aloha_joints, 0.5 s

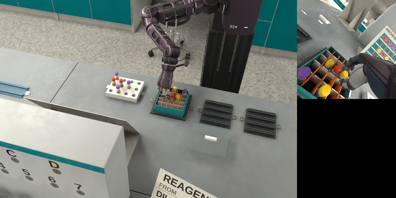R joints 55 76 -66 112 48 -58 56, 487 -339 67, 2 0 -100, 98 -18 2, 27, tips 12 20 105, 20 59 105, 5 60 105, -9 35 49, -19 34 45. Torso joints 666. Base. Camera 1581 -300 1158, -69 -8 -72, -11 99 -1
[0.954, 1.332, -1.150, 1.959, 0.831, -1.020, 0.972, 0.34, 0.012, 0.020, 0.105, 0.020, 0.059, 0.105, 0.005, 0.060, 0.105, -0.009, 0.035, 0.049, -0.019, 0.034, 0.045, 0.666, 0.000, 0.000, 0.000]

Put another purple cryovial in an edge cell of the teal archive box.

[0.970, 1.341, -1.138, 1.966, 0.856, -1.037, 0.956, 0.34, 0.012, 0.019, 0.105, 0.020, 0.060, 0.105, 0.005, 0.060, 0.105, -0.009, 0.034, 0.054, -0.018, 0.033, 0.048, 0.666, 0.000, 0.000, 0.000]
